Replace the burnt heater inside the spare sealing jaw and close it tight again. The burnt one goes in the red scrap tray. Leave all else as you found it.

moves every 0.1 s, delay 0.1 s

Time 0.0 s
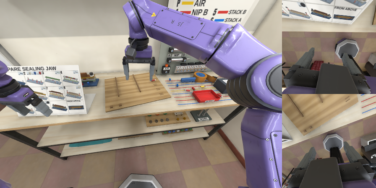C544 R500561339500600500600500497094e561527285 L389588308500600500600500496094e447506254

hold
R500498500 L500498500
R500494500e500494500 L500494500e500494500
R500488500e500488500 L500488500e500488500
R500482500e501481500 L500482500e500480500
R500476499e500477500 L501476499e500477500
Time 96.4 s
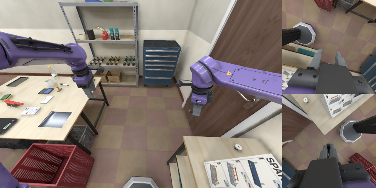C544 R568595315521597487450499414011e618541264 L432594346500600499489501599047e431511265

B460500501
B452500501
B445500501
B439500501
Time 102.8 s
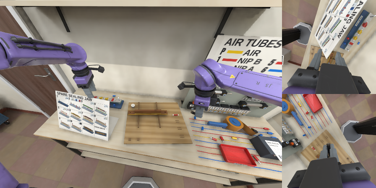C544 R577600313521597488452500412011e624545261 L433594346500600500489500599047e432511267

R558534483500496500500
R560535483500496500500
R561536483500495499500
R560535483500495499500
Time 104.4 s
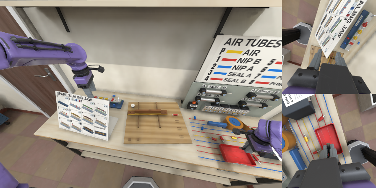C544 R654654293522597493470500405011e629605214 L432593346500600500489500599047e431511267

R502521500
R500509500
hold
hold
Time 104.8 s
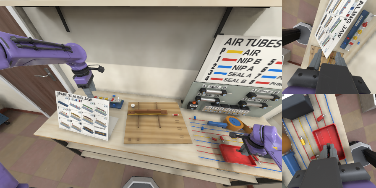C544 R655659293523597493470500404011e629607214 L432593346500600500489500599047e432511267

hold
R498509501
R497520501
R497530501
R498533501e492516502
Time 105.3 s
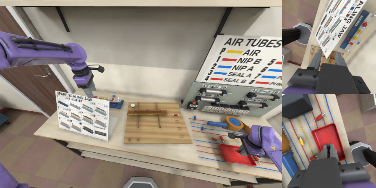C544 R654664293523597492470500405011e628609214 L432593346500600500489500599047e432511267

R498529501
R498522501
R499511500
hold
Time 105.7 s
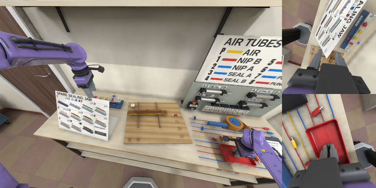C544 R653674293523597492470500405011e626613215 L432593346500600500489500599047e432511267

hold
R500500500
hold
R500500500500500500514
R500500500500500500511
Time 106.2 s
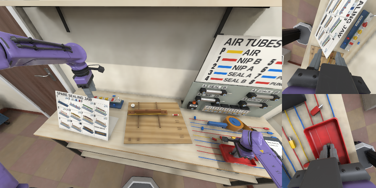C544 R653674293523597493470500404011e626613215 L432593346500600500489500599047e432511267

hold
hold
R500498500
R500488500
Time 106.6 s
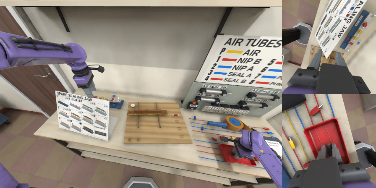C544 R653674293523597493470500404022e626613215 L432593346500600500489500599047e432511267

R500475500
R500457500e508483497
R497445502500500500504e511478500
R487446512500499500500e513477509
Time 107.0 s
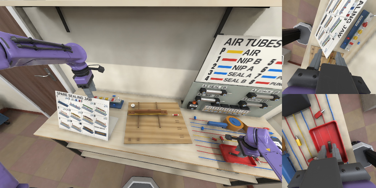C544 R653661293523597493470501404026e628608214 L432593346500600500489500599047e432512267

R474456525500497500500
R461474540499495500500
R456488546499494501500e518468543
R464497537499495501500e515466537
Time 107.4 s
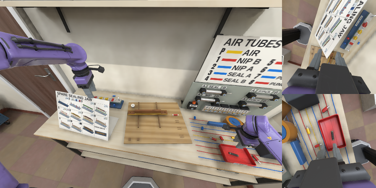C544 R641650305524597494475500403026e634599225 L432594346500600500489500599047e432511267

R476499524500496501500e510469525
R484500515e506474518
R485500514502498501500e505468518
R491500511501499500500e505453517
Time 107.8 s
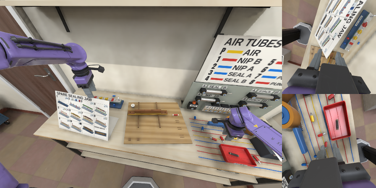C544 R633649313524597495479500402026e637587234 L432593346500600500489500599047e432511267

R492499511501499500500e501436523
R488500514500499500500e496440529
R480500519500497501505e492454534
R469501530501496501500e486465545
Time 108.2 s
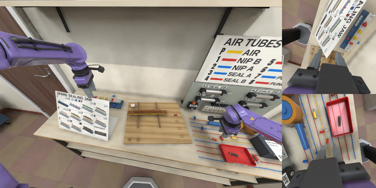C544 R629649317525597495481499402031e636566244 L432594346500600500489500599047e432512267

R459500542501494501500e479470556
R450501550501493501500
R447501553501493502500
R446501553501493502500
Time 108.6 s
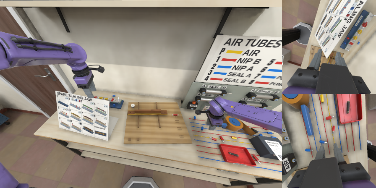C544 R614650332525597497488499401031e627557265 L432594346500600500489500599047e432511267

R447500552501493501506
R447500552501492501500
R448500552501493501500
R448500552501493501500
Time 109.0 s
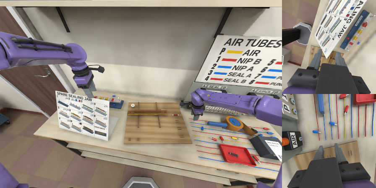C544 R592650353524597499498499400037e612557284 L432593346500600500489500599047e432511267

R451504550501493500500
R460518540501494500500
R473532527501496500503
R486538514
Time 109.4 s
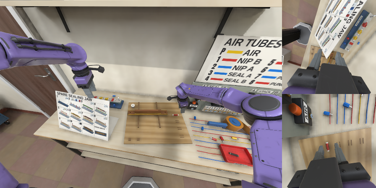C544 R579657366525597500504499400040e596564296 L433594346500600500489500599047e432511267

R496533506501499501497
R500520502
hold
hold
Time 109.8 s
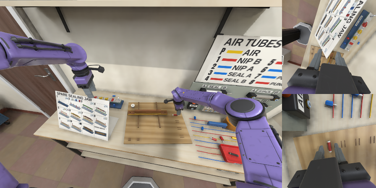C544 R578664367524597500504499400035e593570298 L432593346500600500489500599047e432512267

hold
hold
hold
R501502500500500500491
R501508500501501500500
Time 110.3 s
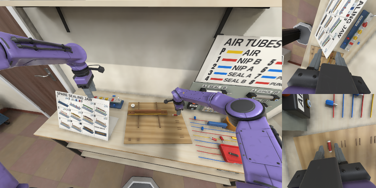C544 R578664367524597501505500400035e593570298 L432594346500600500489500599047e432511267

R500515500501503500495
R500519500
R500519500500502500500
R500517500
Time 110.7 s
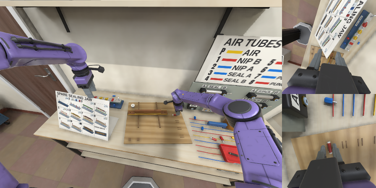C544 R578669367524597501502500400024e592574299 L432594346500600500489500599047e432511267

R500515500
R500510500
hold
hold
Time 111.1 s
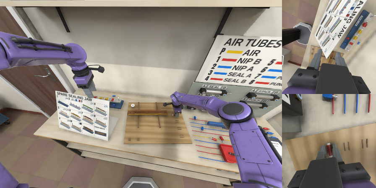C544 R578674367524597501501500400024e591577300 L432594346500600500489500599047e432511267

hold
R500500499500500500484
hold
hold
R500500500500500500496
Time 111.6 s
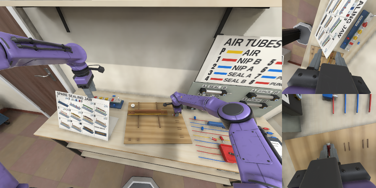C544 R578674367524597501501500400011e591576300 L432594346500600500489500599047e432511267

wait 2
R500489500
R500477500
R500462498
R499455493500501500500
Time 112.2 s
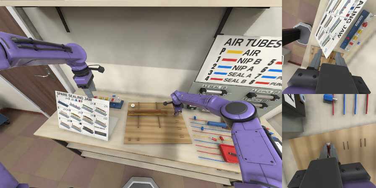C544 R578665366524597501501501400011e593572298 L432594346500600500489500599047e432512267

R496448483500503500500
R494445472500505500500
R492444463501507500500
R491444458501507500500
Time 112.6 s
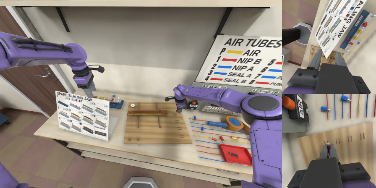C544 R576645357524597502496503400011e601557292 L432594346500600500489500599047e432512267

R491444456501508500500
R491444455500508500500
R491444455500508500500
R490444455500508499500
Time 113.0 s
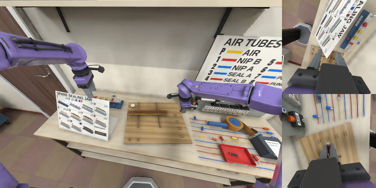C544 R573628343524597502488505401011e609544280 L432594346500600500489500599047e432512267

R490444456501508499500
R491444456501508500500
R491445457501507500500
R491448459500507500500
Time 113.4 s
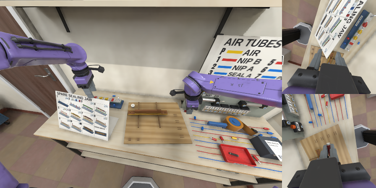C544 R570605325524597502478508403011e614536267 L432594346500600500489500599047e432512267

R493457466500506500500
R495469475499505500500
R497483486
hold
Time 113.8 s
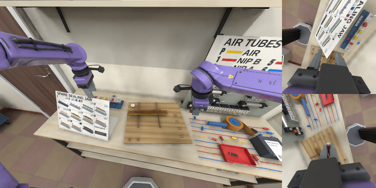C544 R569595317524597501473507404011e615532259 L432593346500600500489500599047e432512267

R499498499
hold
hold
hold
hold
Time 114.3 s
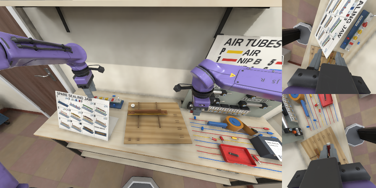C544 R568595317524597500473507404011e615531259 L432594346500600500489500599047e432511267

B500500501
B500500506
B500500514
B500500522
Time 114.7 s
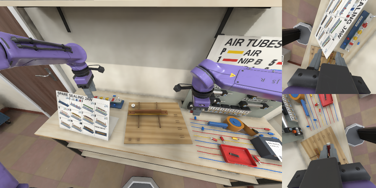C544 R568595317524597500473507404011e615531258 L432593346500600500489500599047e432512267

L498500499 B500500530
B500500537
B500500544
R499500500 B500500549
